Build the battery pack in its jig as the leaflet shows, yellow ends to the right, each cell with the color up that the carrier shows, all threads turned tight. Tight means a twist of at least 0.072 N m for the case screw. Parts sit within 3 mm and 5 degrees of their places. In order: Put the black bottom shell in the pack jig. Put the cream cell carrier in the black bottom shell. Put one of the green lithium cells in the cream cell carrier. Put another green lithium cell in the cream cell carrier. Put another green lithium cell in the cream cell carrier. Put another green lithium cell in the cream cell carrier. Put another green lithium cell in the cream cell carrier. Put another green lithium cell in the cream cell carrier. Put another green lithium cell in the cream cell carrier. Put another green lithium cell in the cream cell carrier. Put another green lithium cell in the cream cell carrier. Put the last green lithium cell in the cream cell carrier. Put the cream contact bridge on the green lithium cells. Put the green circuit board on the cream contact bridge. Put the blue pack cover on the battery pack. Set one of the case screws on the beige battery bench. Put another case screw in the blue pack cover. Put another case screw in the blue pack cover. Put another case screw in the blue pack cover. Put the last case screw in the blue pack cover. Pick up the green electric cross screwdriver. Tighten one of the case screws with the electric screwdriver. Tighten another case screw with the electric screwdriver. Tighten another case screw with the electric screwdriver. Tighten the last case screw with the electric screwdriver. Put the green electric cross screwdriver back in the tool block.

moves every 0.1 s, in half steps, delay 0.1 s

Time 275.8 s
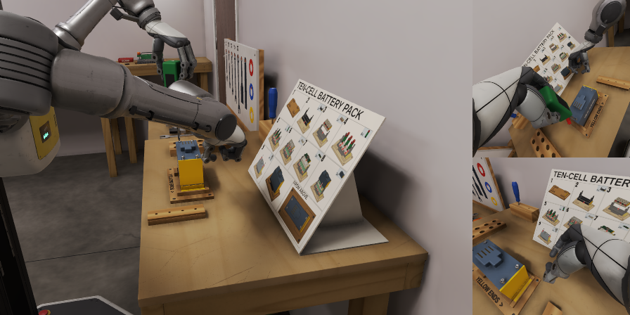C522 R484586458477586545589500546005t517535622i518566624m507546580r489543571e432516353 L454544500501600499405501530036t514476634i525424635m507424635r488430631e403477590

L498516504t503467490
Lt503467490
Lt503467490
Lt503467490
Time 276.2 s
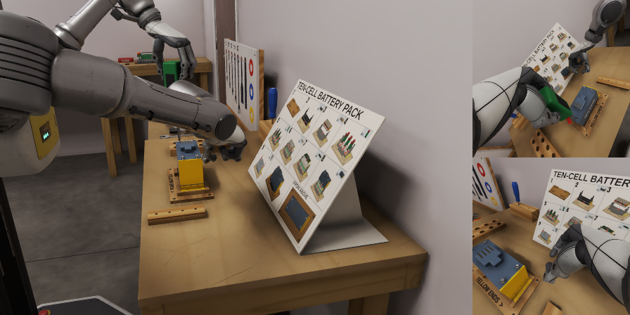C522 R484586458477586545589500546005t517535622i518566624m507546580r489543571e432515353 L454544500501600499405501530036t514476634i525424635m507424635r488430631e403477590

Lt503467490
Lt503467490
Lt503467490
Lt503467490
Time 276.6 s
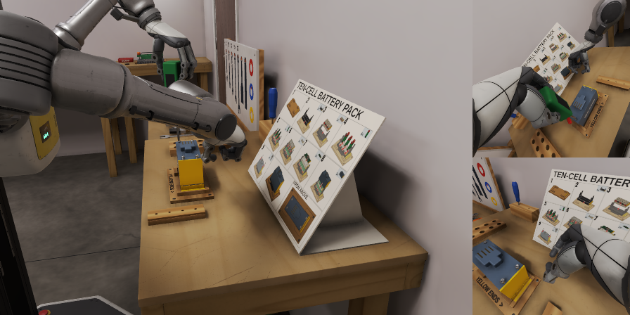C522 R484586458477586545589500546005t517535622i518566624m507546580r489543571e432515353 L454544500501600499405501530036t514476634i525424635m507424635r488430631e403477590

Lt503467490
Lt503467490
Lt503467490
Lt503467490
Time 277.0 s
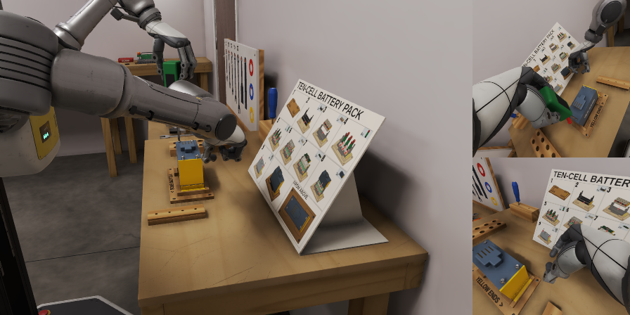C522 R484586458477586545589500546005t517535622i518566624m507546580r489543571e432515353 L454544500501600499405501530036t514476634i525424635m507424635r488430631e403477590

Lt503467490
Lt503467490
Lt503467490
Lt503467490
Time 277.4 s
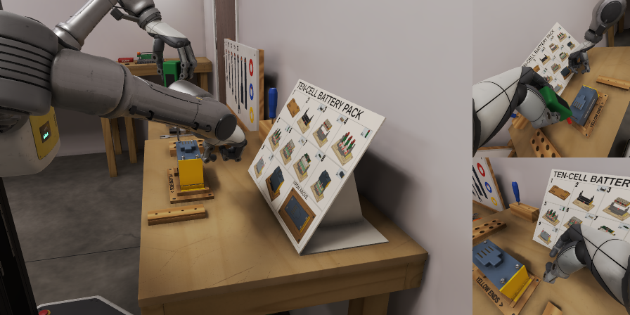C522 R484586458477586545589500546005t517535622i518566624m507546580r489543571e432515353 L454544500501600499405501530036t514476634i525424635m507424635r488430631e403477590

Lt503467490
Lt503467490
Lt503467490
Lt503467490
